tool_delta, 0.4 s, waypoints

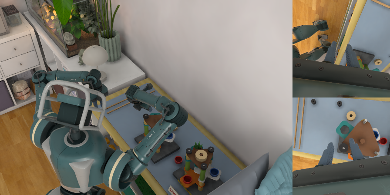R -38 1202 1219, 28 88 39, 81 0 -58, 40. L -296 1214 1250, 0 100 0, 78 0 62, 25. Base. Camera 1480, -2 68 73, 100 3 0

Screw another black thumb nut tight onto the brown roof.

R501499498501503497500 L500500500 B500500500
